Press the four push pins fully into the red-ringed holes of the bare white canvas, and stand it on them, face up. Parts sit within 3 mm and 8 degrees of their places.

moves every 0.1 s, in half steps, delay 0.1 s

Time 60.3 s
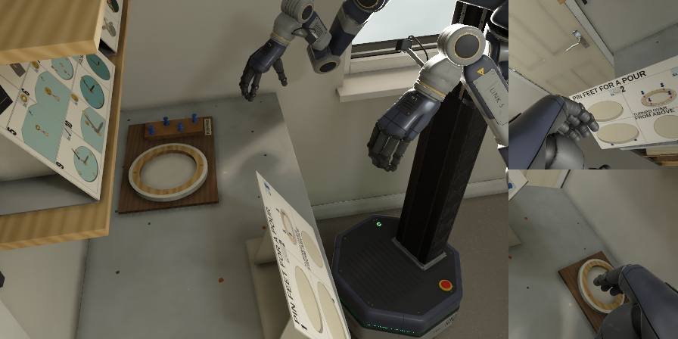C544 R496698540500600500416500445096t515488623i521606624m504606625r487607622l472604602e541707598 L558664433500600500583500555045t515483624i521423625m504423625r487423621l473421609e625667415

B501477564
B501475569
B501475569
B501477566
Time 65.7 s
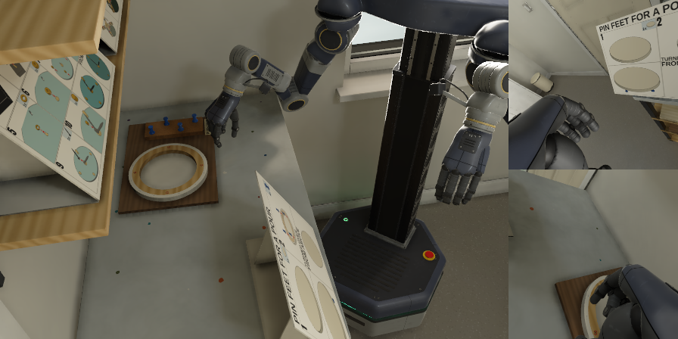C544 R463730529500600500430500429027t515518624i516575625m506543575r490540567l479539560e517734587 L591690434500600500555500584045t515483624i521423625m504423625r487423621l473421609e659694444

R420516564501518503500t500498500i499500500
R420516564501518503500t500507499i500493499m500500499r500501498l500500499
R421516562500516500500t500502500i500499500r500501499l500501500
R419516561500516500500t500506499i500494499
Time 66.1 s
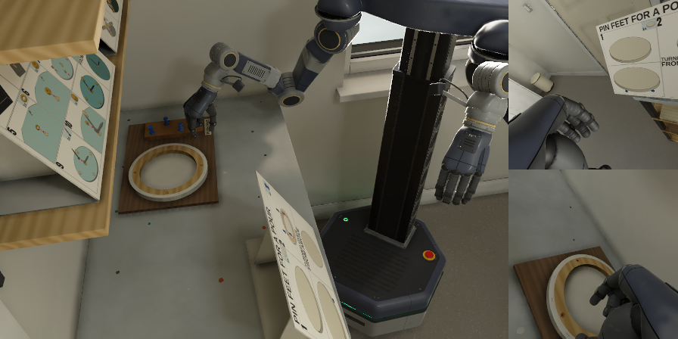C544 R445734543500600500421500438024t515519624i515573625m506543574r490540566l479539559e514732591 L591690434500600500555500584045t515483624i521423625m504423625r487423621l473421609e659694444

R419514561501516503500t500499500i500502500m500500501l500500501e474478518
R421514562501516503500e474476518
R421516562499516502500e470474513
R419516561499516502500e467472510
